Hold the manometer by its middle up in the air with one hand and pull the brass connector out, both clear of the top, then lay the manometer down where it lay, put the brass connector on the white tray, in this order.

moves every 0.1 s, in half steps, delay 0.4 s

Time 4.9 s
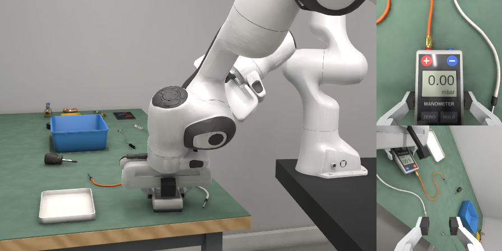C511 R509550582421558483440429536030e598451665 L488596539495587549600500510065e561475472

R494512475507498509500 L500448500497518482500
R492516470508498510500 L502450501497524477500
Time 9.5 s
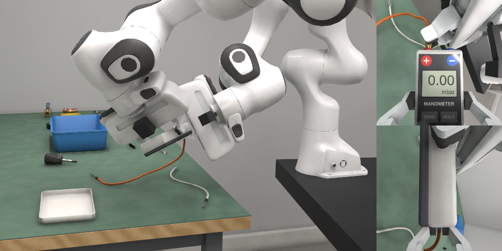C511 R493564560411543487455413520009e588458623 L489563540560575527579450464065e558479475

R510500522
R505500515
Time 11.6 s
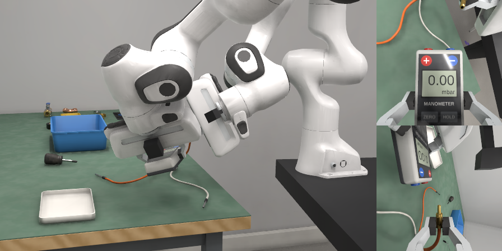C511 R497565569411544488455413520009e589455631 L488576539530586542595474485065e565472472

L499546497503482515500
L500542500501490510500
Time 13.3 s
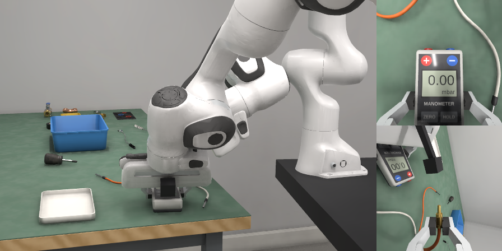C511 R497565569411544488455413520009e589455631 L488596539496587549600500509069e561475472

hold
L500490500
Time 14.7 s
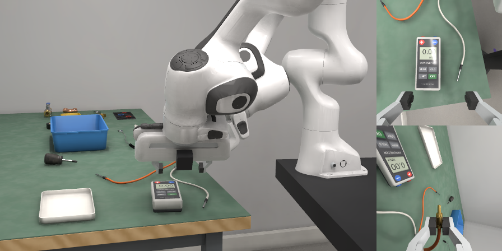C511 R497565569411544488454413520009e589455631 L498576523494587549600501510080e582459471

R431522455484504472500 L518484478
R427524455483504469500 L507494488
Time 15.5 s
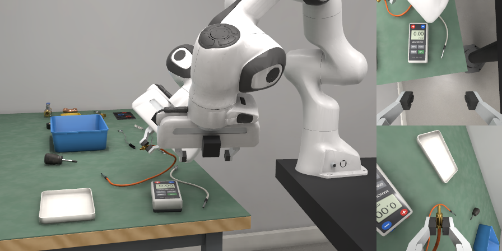C511 R474572554429568483432438538009e574469611 L509566508495587549600500510080e606451481

R437516461483504478500
R434522459482504475500
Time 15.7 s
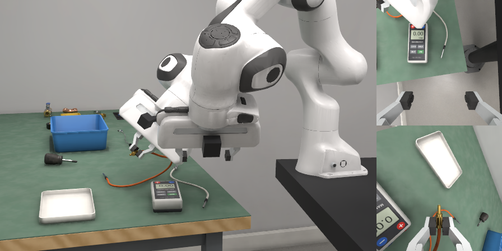C511 R469575551434573481427445541009e568473610 L509566508495587549600500509080e606451482

R432528458481506473500
R432530458481506473500
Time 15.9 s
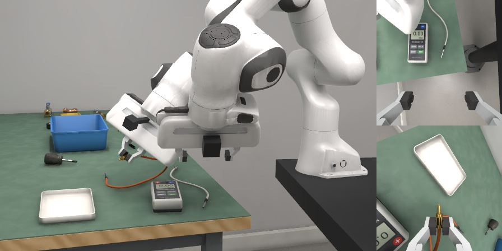C511 R461577545442578477423456546009e560476615 L509566508495587549600500510080e606451481

R437532458482504475500
R443536462485504477500
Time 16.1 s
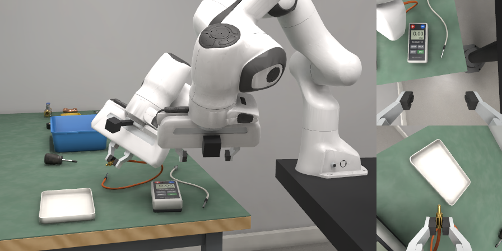C511 R454579541449582474420466549009e551481620 L509566508495587549600500509080e606451481

R455538471488504481500
R470538480491504488500
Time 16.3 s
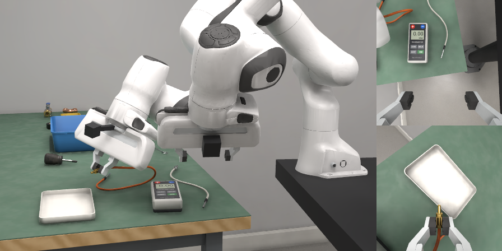C511 R447583536458585469418479553009e542490624 L509566508495587549600500509080e606451481

R484536491
R497532494498500499500 L500500500
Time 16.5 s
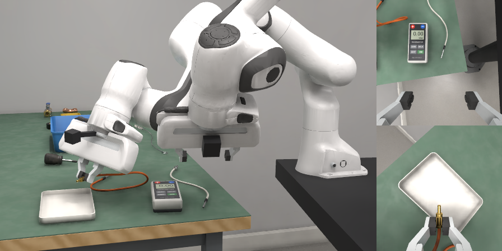C511 R441585532464587465417488555009e536501625 L509566508495587548600500509080e606451482

R502522497
R501512498
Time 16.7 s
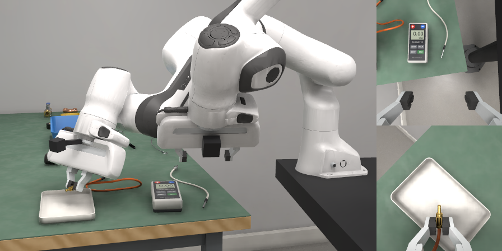C511 R435590529472588461418498557009e533512623 L509566508495587549600500509080e606451481

R500504500
hold
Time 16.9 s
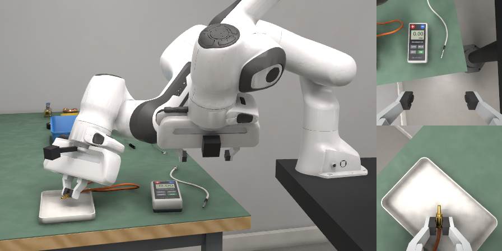C511 R434594528472588461418500557009e532518622 L509566508495587549600500509080e606451481

hold
R500500500
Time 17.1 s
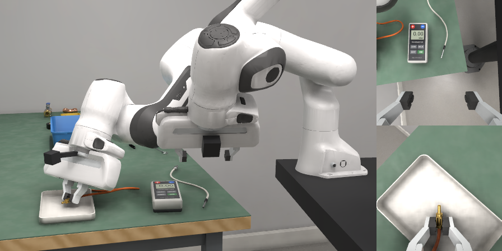C511 R434596528472588460418500557009e532520622 L509566508495587549600500509080e606451481

hold
R500500500500500500523
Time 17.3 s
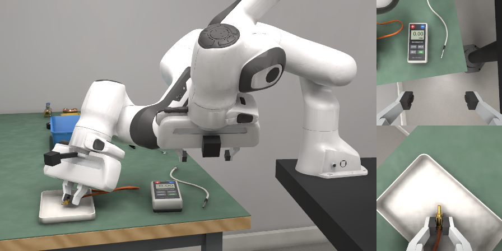C511 R434597528472588460418500557009e532521621 L509566508495587549600500509080e606451481

hold
hold
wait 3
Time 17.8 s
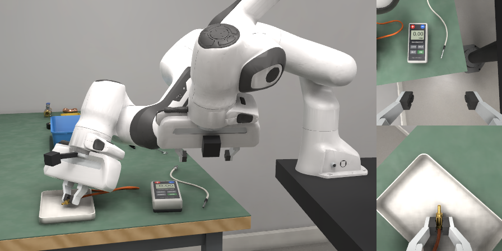C511 R434597528472588460418500557009e532521621 L509566508495587549600500509080e606451481

R502496501
R502490501
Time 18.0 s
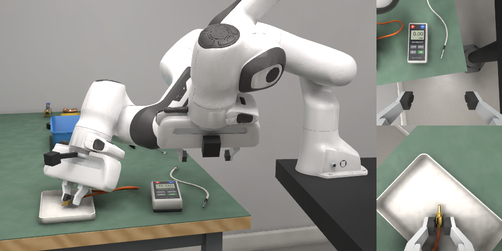C511 R434597528472588460418500557013e532521621 L509566508495587549600500509080e606451481

R502474504
R505456508
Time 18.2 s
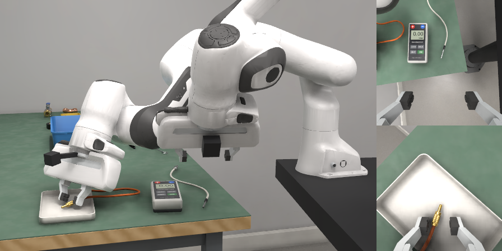C511 R434597528472588460418500557032e532521621 L509566508495587549600500509080e606451481

R508434514500500500540
R513420517500500500540
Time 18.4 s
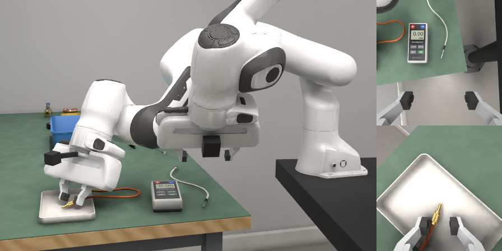C511 R434596528472588460418500557032e532520622 L509566508495587549600500509080e606451481

R515418523500500500540
R515422523501500498540
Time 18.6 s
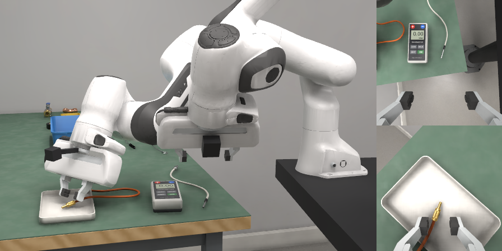C511 R434593529472588460418500557032e532518622 L509566508495587549600500509080e606451481

R513438517501500498540
R507460511501498498536
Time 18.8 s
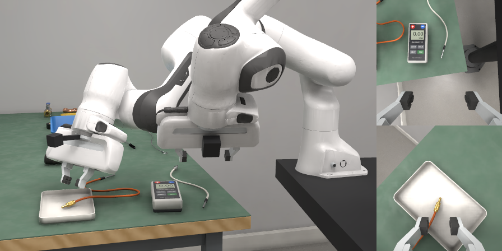C511 R436585530472587460418500557032e532512625 L509566508495587549600500509080e606451481

R504480505
hold
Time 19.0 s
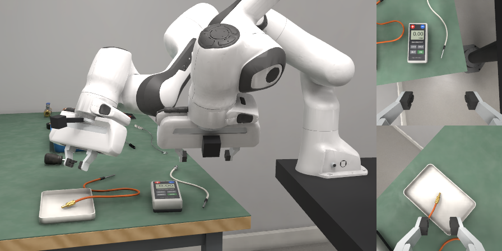C511 R437576533471587460418499558034e534504628 L509566508495587549600500509080e606451481

R503498499
hold
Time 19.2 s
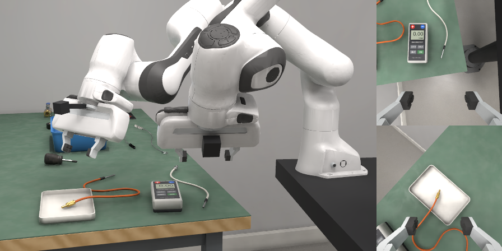C511 R439569534472587460418499557072e535498631 L509566508495587549600500509080e606451481

R499500502
hold
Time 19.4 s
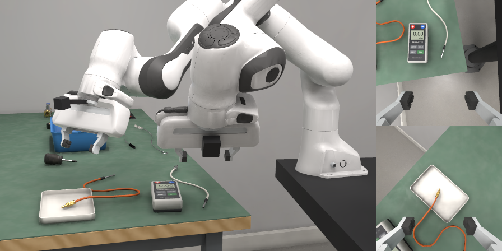C511 R439568535472588460418500557080e536496632 L509566508495587549600500509080e606451481

hold
hold
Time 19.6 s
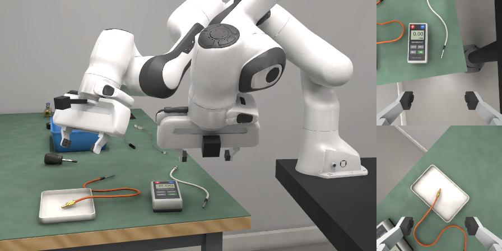C511 R439568535472588460418500557080e536496632 L509566508495587549600500509080e606451481

hold
hold
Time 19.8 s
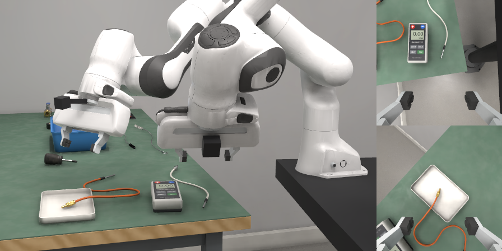C511 R439568535472588460418500557080e536496632 L509566508495587549600500509080e606451481

hold
hold
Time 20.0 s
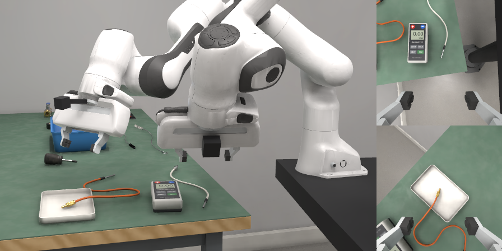C511 R439568535472588460418500557080e536496632 L509566508495587549600500509080e606451481

hold
hold
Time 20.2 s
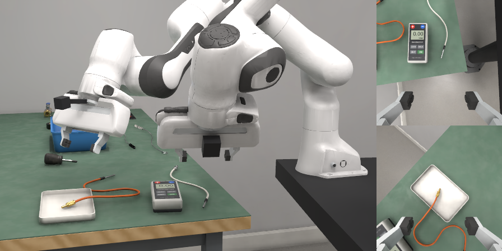C511 R439568535472588460418500557080e536496632 L509566508495587549600500509080e606451481

done
